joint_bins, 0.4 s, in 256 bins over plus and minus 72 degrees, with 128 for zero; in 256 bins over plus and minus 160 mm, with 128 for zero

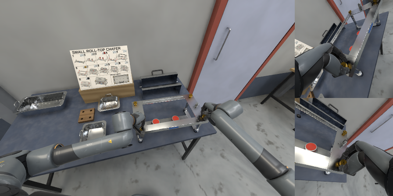R joints 12 48 -26 104 27 -60 37, 591 -292 188, 1 1 -100, 100 1 1, 16, tips 15 29 123, 25 61 124, 6 62 124, -14 42 57. L joints 18 50 -56 126 12 -67 55, 465 91 191, 0 1 -100, -95 32 0, 20, tips 17 -28 124, 25 -63 125, 6 -67 126, -13 -40 67. Torso joints 799. Base. Camera 128 10 776, 70 8 -71, 12 -99 0

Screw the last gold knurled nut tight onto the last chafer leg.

128 128 128 128 128 128 128 1 128 128 128 128 128 128 128 128 128 128 128 128 129 131 128 128 133 135 121 0 130 113 123 128 136 125 128 139 124 128 128 126 128 128 128 128
